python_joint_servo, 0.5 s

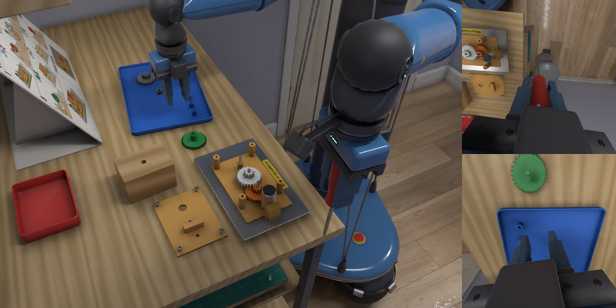R joints 38 -12 108 1 -96 -84, 303 -385 67, 1 1 -100, 72 -69 0, 30. L joints -20 38 70 0 -108 150, 613 22 236, 0 0 -100, 77 64 0, 27. Torso joints 841. Base. Camera 1045 14 723, -66 -23 -72, -34 94 0
right.servo_j([0.660, -0.212, 1.892, 0.015, -1.680, -1.464])
right.gripper.move(0.030)
left.servo_j([-0.349, 0.667, 1.229, 0.002, -1.890, 2.610])
left.gripper.move(0.027)
torso.move(0.841)
base.move(0.000, 0.000, 0.000)

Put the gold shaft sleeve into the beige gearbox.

right.servo_j([1.014, -0.161, 1.817, 0.003, -1.654, -1.820])
left.gripper.move(0.000)
